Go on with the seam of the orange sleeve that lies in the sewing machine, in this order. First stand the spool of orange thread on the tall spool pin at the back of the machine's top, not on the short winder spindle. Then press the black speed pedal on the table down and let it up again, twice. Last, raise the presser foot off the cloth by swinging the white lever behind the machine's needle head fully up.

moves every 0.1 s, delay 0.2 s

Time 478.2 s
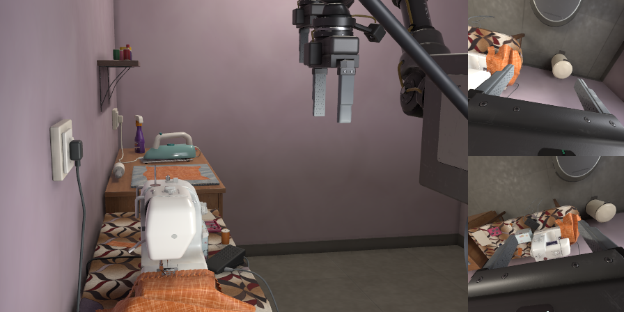C509 R552498568500600500517500401110e612436590 L546522466500600500517500401110e588434414

hold
R496507502498495501500e501503504
R490518505495488502492e500509513
R485531510492480503500
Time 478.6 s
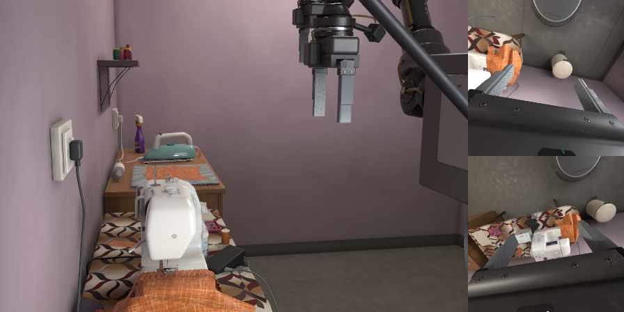C509 R551498568499600499519499402110e612436590 L546522465500600500517500401110e588434414

R482542516491474505495
R481550520491471507500
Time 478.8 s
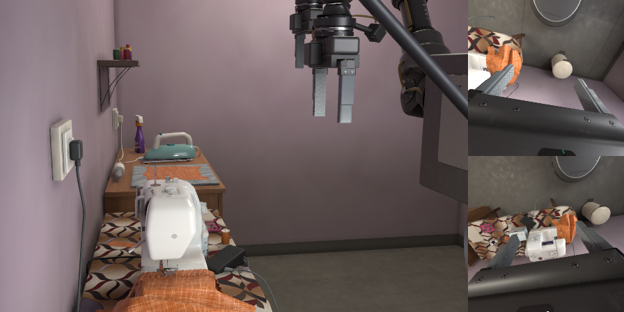C509 R548504569498600494532495405102e611440595 L546522465500600500517500401110e588434414

R483553522491470509495
R487553523493470511500
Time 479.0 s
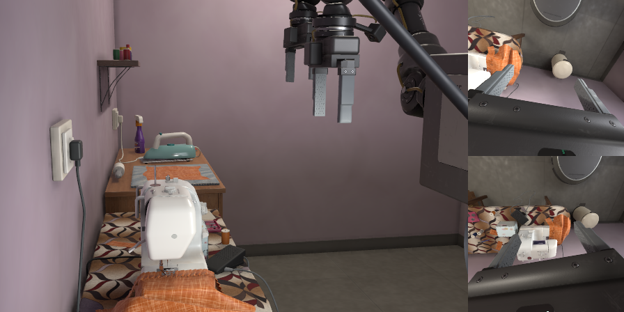C509 R544514574496599486551490414097e609448604 L546522466500600500517500401110e588434414

R490552525495471512494
R493551527498473512500
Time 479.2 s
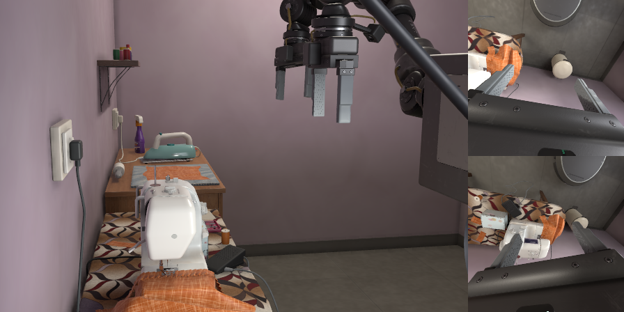C509 R541525578493598479568490428092e608459613 L546523466500600500517500401110e588434414

R494552529500474513495
R494552530502475513500e509543521
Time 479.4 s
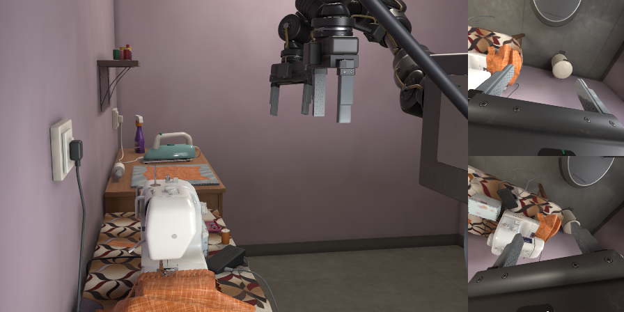C509 R540536584489596475582494443086e608469620 L546522466500600500517500401110e588434414

R495551532504475513495e512534515
R495551534506476514500e513524510
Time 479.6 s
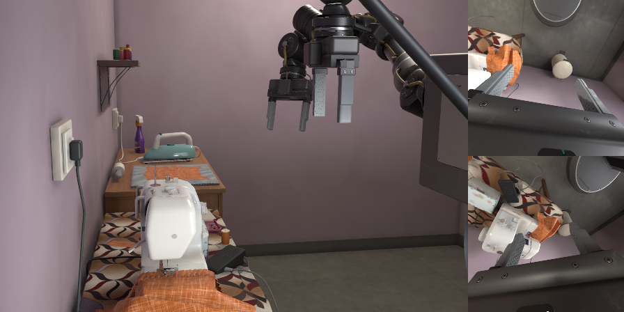C509 R538546589485595473591503458081e609479625 L546523466500600500517500401110e588434414

R495550534508477514495
R495549535510478514500
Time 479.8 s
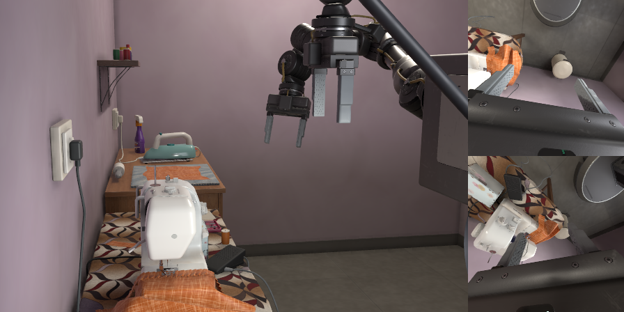C509 R537557596480594473596513475076e612484627 L546522466500600500517500401110e588434414

R493549537512478514495
R491548539514479514500
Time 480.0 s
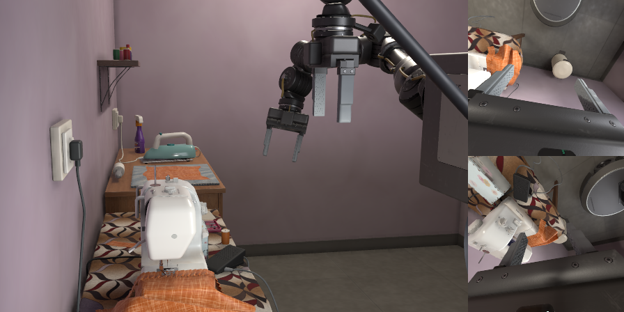C509 R536567602476594475597523492071e613487629 L546522466500600500517500401110e588434414

R489547540516479514494
R485547540519479514500
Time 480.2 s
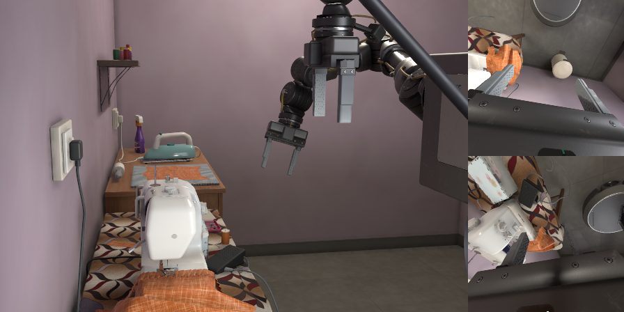C509 R534577610470593478594532509066e613490629 L546523466500600500517500401110e588434414

R482545541522479514500
R478542540525481512500
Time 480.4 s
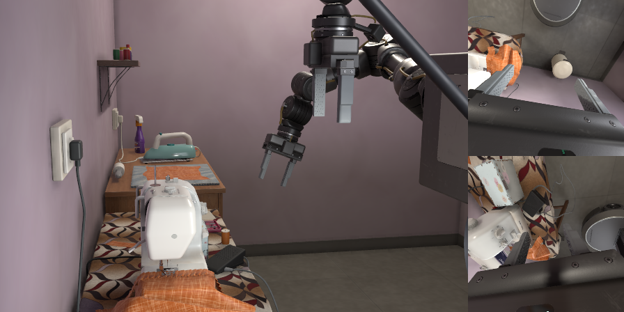C509 R531587618464592484588539527060e611493630 L546522466500600500517500401110e588434414

R474539540527481511500
R469536538528482510500
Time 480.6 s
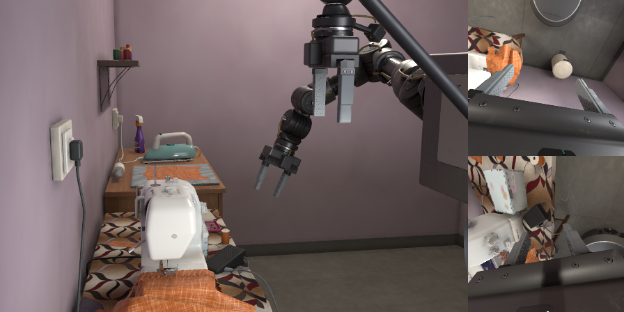C509 R526596625457590493579541546060e608498631 L546522466500600500517500401110e588434414

R465532536529483509500
R462528534530485507500
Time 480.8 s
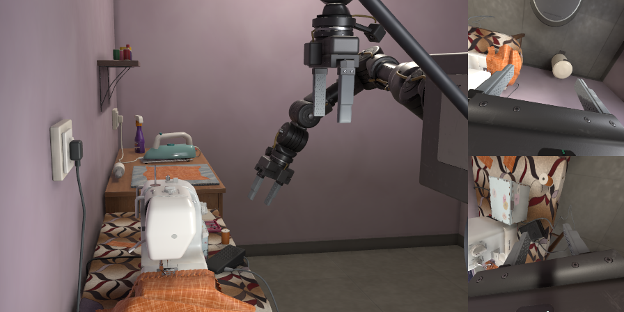C509 R520604633451587504569536563060e603504631 L546522466500600500517500401110e588434414

R459525532531486506500
R461519527528489504500
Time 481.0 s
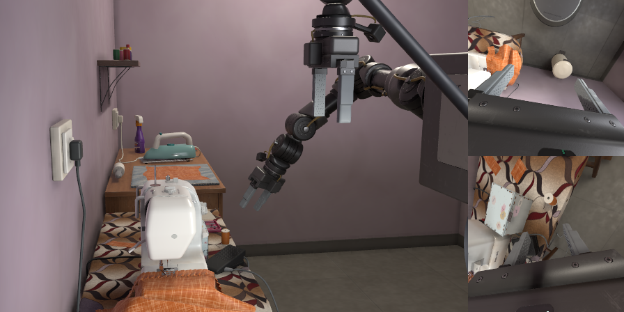C509 R513610639446583515559525577060e598511631 L546522466500600500517500401110e588434414

R468513521523492503500
R480505513514496502500
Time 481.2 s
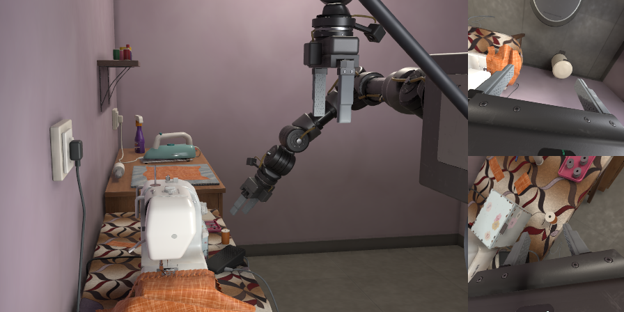C509 R504615644442577526551510585060e593519630 L546522466500600500517500401110e588434414

R491501507507499501500
hold
